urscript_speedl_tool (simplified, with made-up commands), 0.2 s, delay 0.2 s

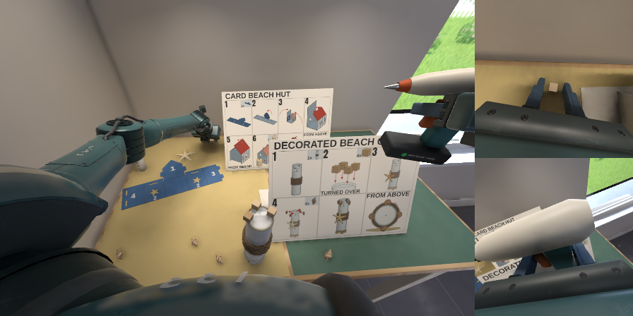R 362 172 306, 17 43 89, 98 0 -19, 55. L -120 537 702, 8 81 58, 99 0 -14, 34. Base. Camera 564, 0 69 73, 100 0 0

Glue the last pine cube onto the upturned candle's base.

right: speedl(in_tool([0.000, 0.000, 0.000, 0.00, 0.00, 0.00]), a=5)
right: rq_move(133)
left: speedl(in_tool([-0.014, 0.001, 0.018, 0.00, 0.00, -0.01]), a=5)
left: rq_move(186)
set_base([0.000, 0.000, 0.00])
